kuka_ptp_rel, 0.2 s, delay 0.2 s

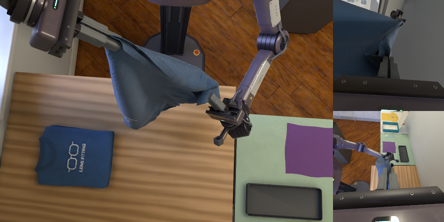R joints 161 40 -121 76 -51 79 -103, 465 -122 1654, 12 77 -63, 98 -1 17, 3. L joints 34 29 -44 77 35 94 28, 490 109 1340, -36 -61 70, 25 66 71, 3. Torso joints 908. Base. Camera 644 -22 2074, -14 0 -99, -5 100 1

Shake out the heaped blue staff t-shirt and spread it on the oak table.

R: PTP_REL {A1 0.20, A2 0.62, A3 -0.61, A4 0.54, A5 0.03, A6 -0.01, A7 -0.49}
R: GRIP(0.1)
L: PTP_REL {A1 0.45, A2 0.67, A3 1.27, A4 0.79, A5 2.72, A6 -0.38, A7 -2.73}
L: GRIP(4.5)
